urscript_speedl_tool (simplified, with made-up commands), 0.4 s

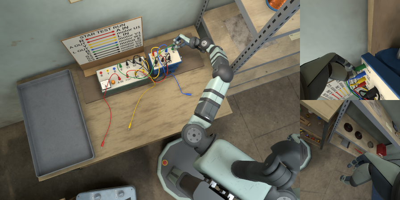R 746 1296 70, -3 94 -33, 8 33 94, 17, tips 13 18 104, 13 60 105, 5 36 63, -8 34 56. L 134 1256 631, -77 58 -27, 34 1 -94, 0, tips 14 -32 105, 16 -47 107, 5 -37 54, -9 -35 48. Base. Camera 2268, 0 97 24, 100 0 0

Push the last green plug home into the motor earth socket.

right: speedl(in_tool([0.000, 0.000, 0.000, 0.00, 0.00, 0.00]), a=5)
right: rq_move(200)
right: set_thumb([0.000, 0.000, 0.000])
right: set_index([0.000, 0.000, 0.000])
right: set_middle([0.000, 0.000, 0.000])
right: set_ring([0.000, 0.000, 0.000])
left: speedl(in_tool([-0.001, 0.000, -0.001, 0.00, 0.00, 0.00]), a=5)
left: rq_move(213)
left: set_thumb([-0.001, 0.037, 0.005])
left: set_index([-0.007, -0.044, 0.004])
left: set_middle([0.000, 0.000, 0.011])
left: set_ring([0.000, 0.002, 0.010])
set_base([0.000, 0.000, 0.000])
